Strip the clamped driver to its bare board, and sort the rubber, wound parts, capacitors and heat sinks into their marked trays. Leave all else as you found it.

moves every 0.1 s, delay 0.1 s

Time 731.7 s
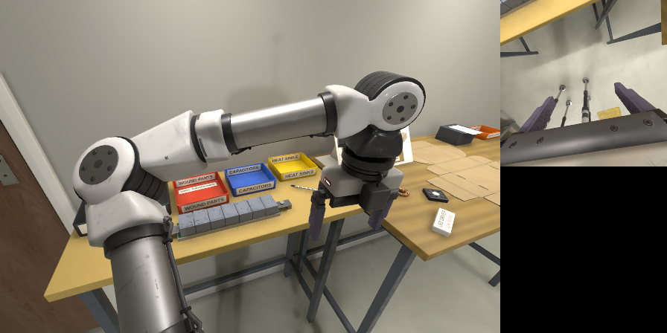C531 R544578320500600500598500521110e457544313

hold
B503498501
B510491502
B519482505
B528474507
B536469509
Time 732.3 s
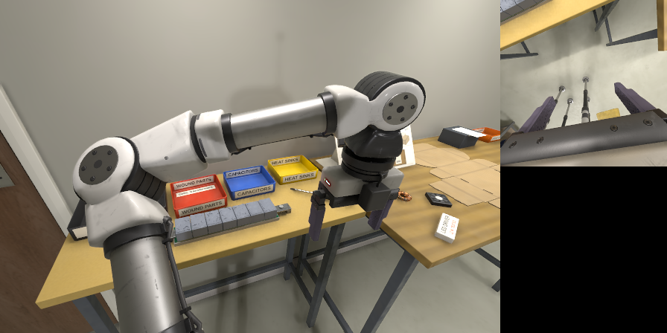C531 R544578320500600500598500521110e456544312

B541465509
B542463510
B541463510
B538466509
B532471508
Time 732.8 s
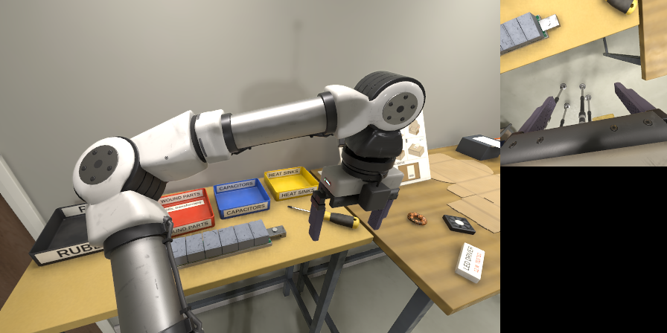C531 R544578320499600500598500521110e456544311

B524478506
B515487504
hold
hold
hold
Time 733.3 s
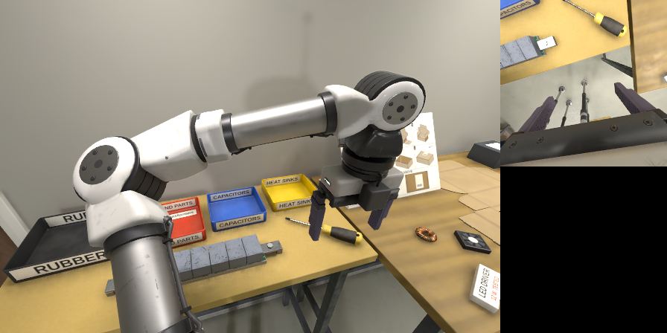C531 R544578320499600500598500521110e457544313

hold
hold
hold
R500500500500499500462
R497501501500495500500
R494503502500490500500
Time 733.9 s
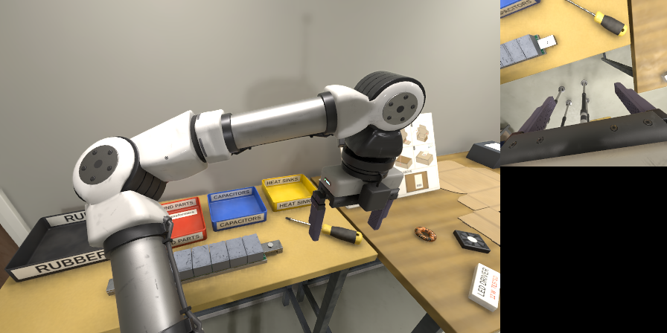C531 R544578320500600500598500522110e457544313

R492504503500485500500
R490505505500483500500
R487507506500481500500e487501492
R484508506500480500500e487512498
R483508507500480500500e485512497
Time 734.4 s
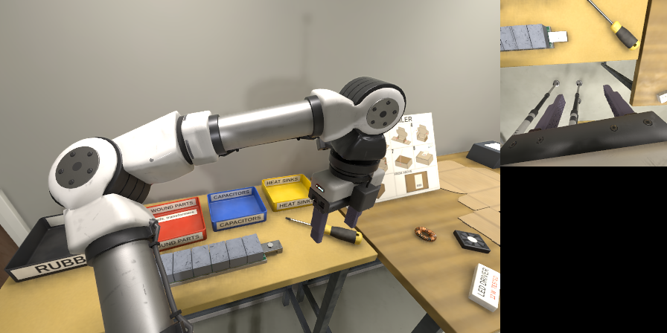C531 R539581322499600500588500547072e452543309

R482509508500480500500e484506492
R480510508500480500500e483501487
R479510509500480500500
R479510509500480500500
R479511509500480500500
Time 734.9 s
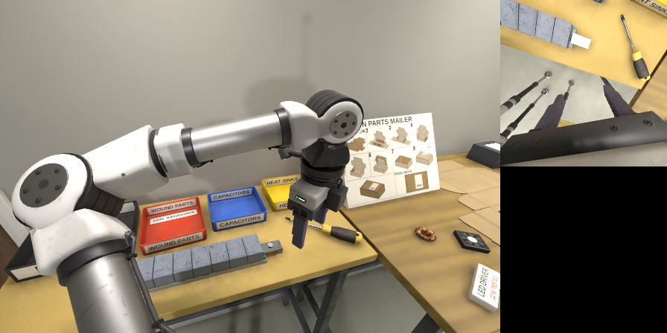C531 R529586326500600500565500576072e443546304

R478511509500481500500
R478511509500481500500
R478511509500480500500
R479510509500480500500
R480510508500480500500e487512493
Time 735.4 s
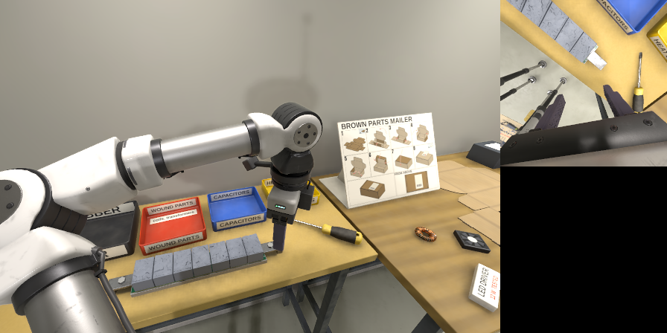C531 R517592331500600500533500594072e435547296

R481510508500480500500e488516496
R482509508500480500500e490509493
R484507507500480500500
R486506506500481500500
R488506505500482500500
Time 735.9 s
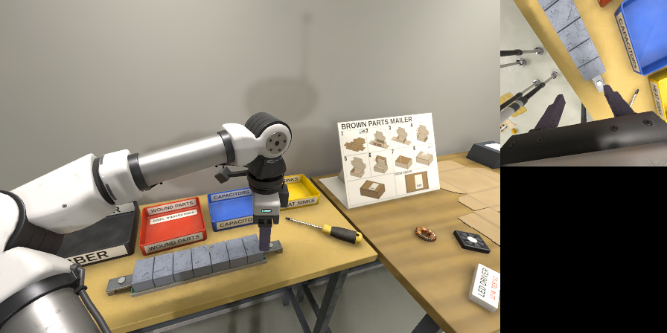C531 R508596335500600500497500600072e429551292

R490505504500484501500
R493503502500487501500
R497502501500493500500
hold
R500500500
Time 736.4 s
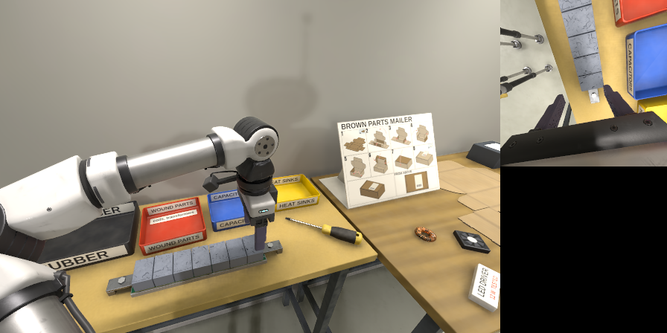C531 R503599337500600500471500596072e427550288

hold
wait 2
R500508504
R499516508
R499523511500501500500
R499525510
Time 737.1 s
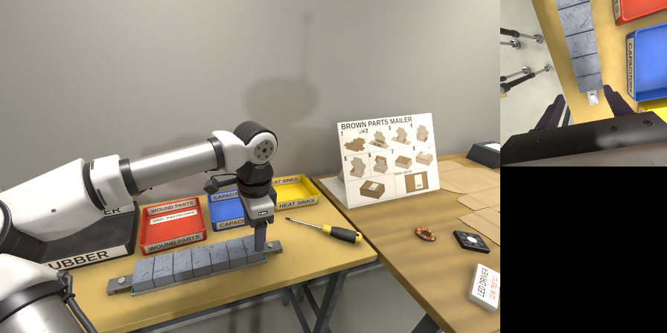C531 R503602338500600500472500596072e427551289

R499526506
R500524502
R500519500
R500514500
R500508500
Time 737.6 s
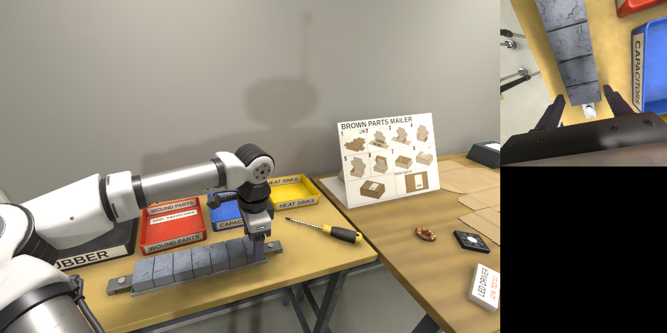C531 R503614341500600500472500596072e426557292

hold
hold
R500500500500500500474
hold
hold
hold
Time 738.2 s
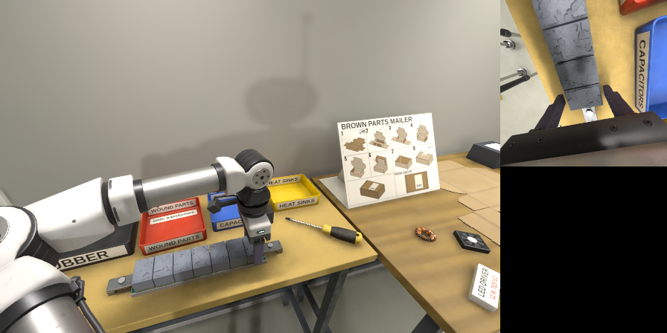C531 R503617341500600500472500596065e426558292

R500499499
hold
hold
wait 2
R500494500
R500487500
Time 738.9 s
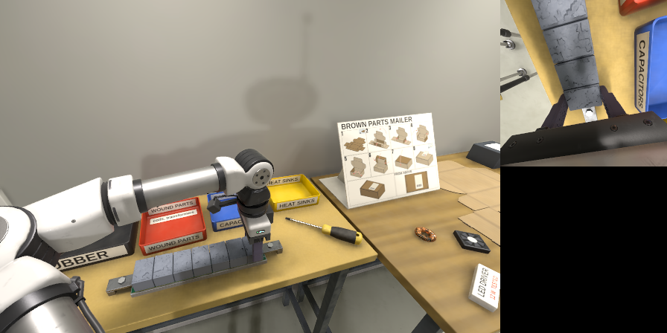C531 R503616341500600500472500596057e426558292

R500477499
R499470500500499500500
R493471500500493500500
R485477500500486500500
R476485501500481500500
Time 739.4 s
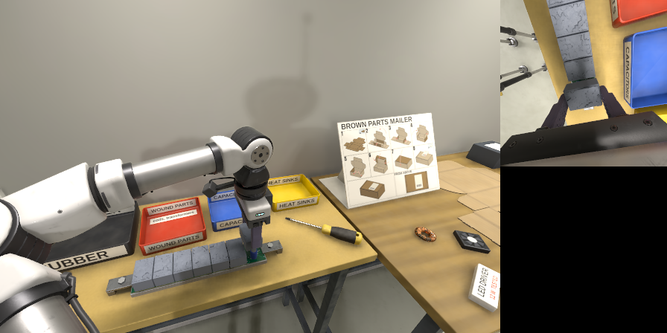C531 R500604341500600500466500594057e427552290

R469489502500480500500
R462494502500480500500
R457496502500480500500
R452498503500480500500
R449499503500480500500
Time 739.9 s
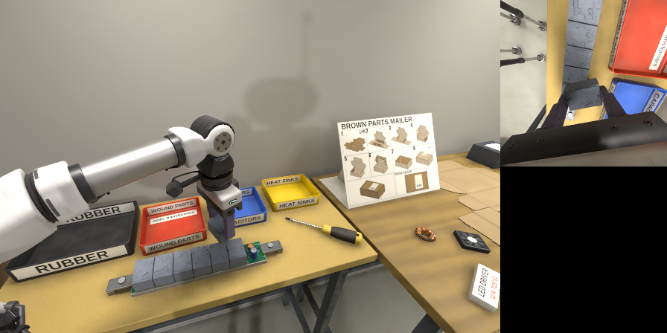C531 R482599342500600500434500575057e421550277

R446500503500480501500
R444500502500480501500
R443499502500480500500
R442499503500480500500
R442498503500480501500
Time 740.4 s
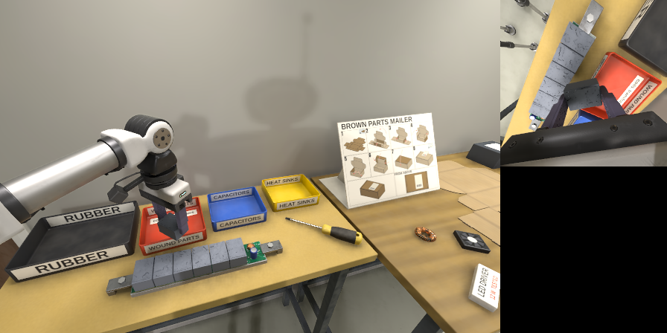C531 R452599343501600500411501546057e416551262

R443498503500480501500
R445498502500480500500
R447498503500481500500
R451499503500481501500
R455501502500480501500
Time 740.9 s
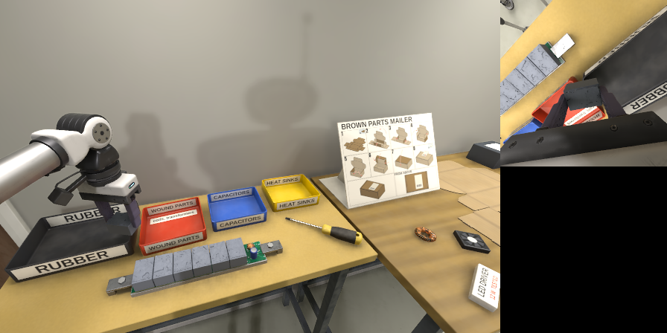C531 R423598345501600500401501512057e414552255

R461504502500480501500
R466508502500480500500
R473514502500481500500
R480521500500483501500
R492531498501489501500
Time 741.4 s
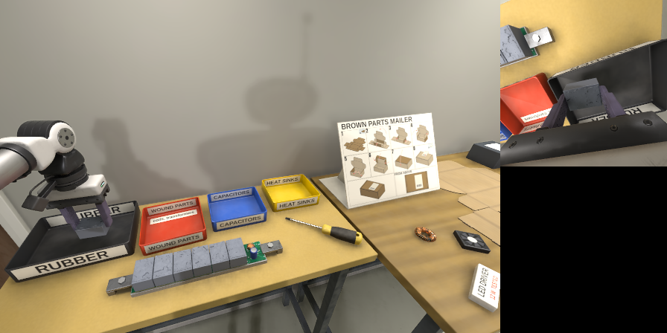C531 R405603346501600500403500475057e414554256

R501537496
R504533496
R503524498500500500510
R502512499
hold
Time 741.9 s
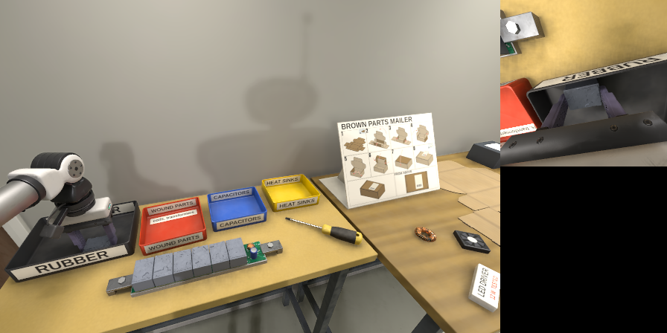C531 R404619344500600500405500469057e411560253

hold
hold
hold
R500487500
R501474500500502500506
R506472499500508500500
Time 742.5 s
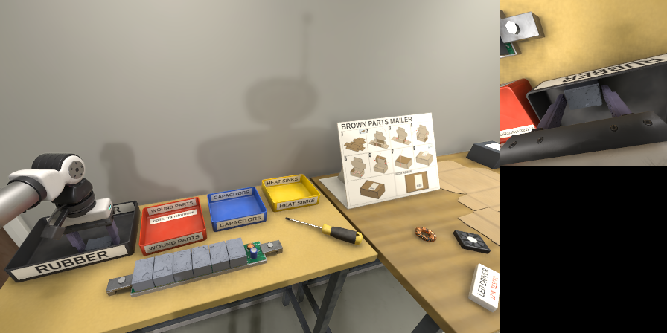C531 R405617344500600500405500469067e412560253

R513478499500515500500
R521485499500519500500
R527489498500520500500
R533494497499520500500
R537496498499520500500
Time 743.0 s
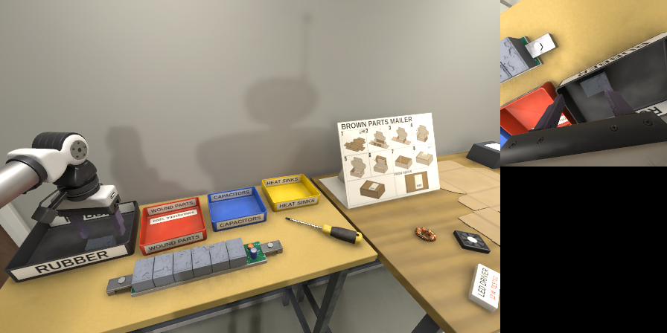C531 R413606343500600501400500495073e413555253

R542498498500520500500
R545499497500520499500
R547501496500519499500
R550501497500519500500
R551501497500520500500
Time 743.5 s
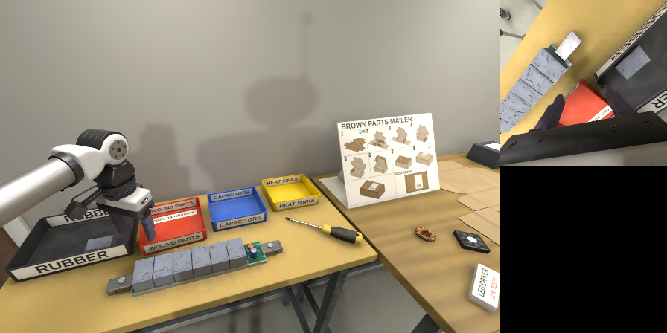C531 R435605342500600500405500531073e413554254

R552500497500520499500
R551500496500520499500
R550500497500520500500
R549500497500520500500
R547499497500520499500
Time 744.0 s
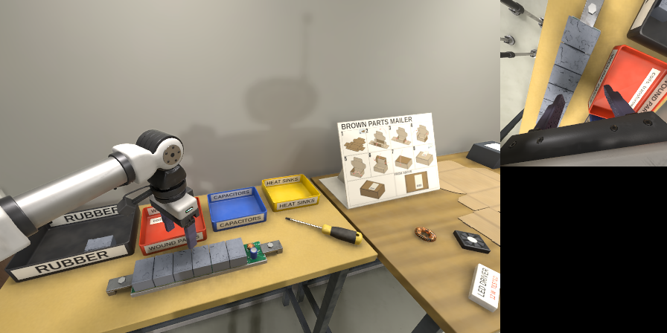C531 R462606340500600500423499563073e415553263

R543500497499520499500
R539502497499520500500
R535503498500520500500
R530505498500520500500
R523508498500519499500
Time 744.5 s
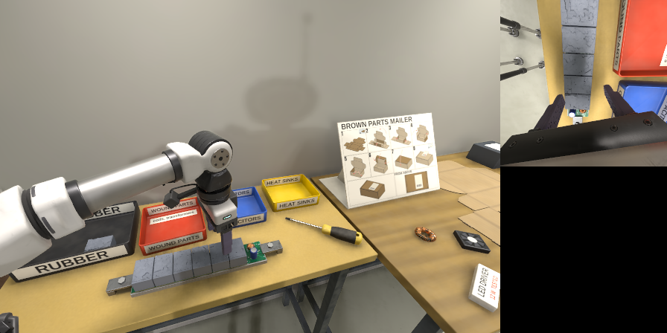C531 R484606339500600500451500587073e419553276

R517512499500517499500
R510518499500511500500
R503521500
R500519500
R500514500
